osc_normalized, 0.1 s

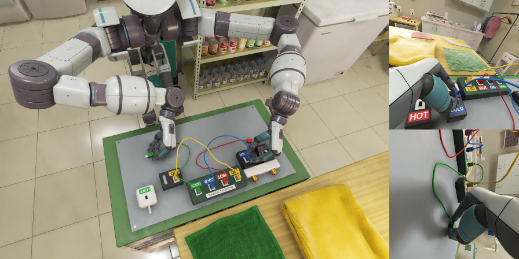R 672 -171 26, 8 -73 -68, 99 10 0, 9, tips 21 37 153, 23 80 155, 8 54 93. L 846 199 70, -2 -71 -70, -100 3 0, 4, tips 22 -40 153, 24 -74 155, 9 -55 79. Base. Camera 1080 -190 840, -48 24 -85, 37 93 5

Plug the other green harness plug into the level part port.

[0.000, -0.006, 0.000, 0.000, 0.000, 0.000, 0.89, 0.000, -0.006, 0.000, -0.006, 0.013, 0.000, 0.000, 0.000, 0.000, 0.000, 0.001, -0.019, 0.014, 0.001, 0.000, 1.00, 0.006, -0.056, -0.025, 0.013, 0.056, -0.025, 0.000, 0.000, 0.007, 0.000, 0.000, 0.000]
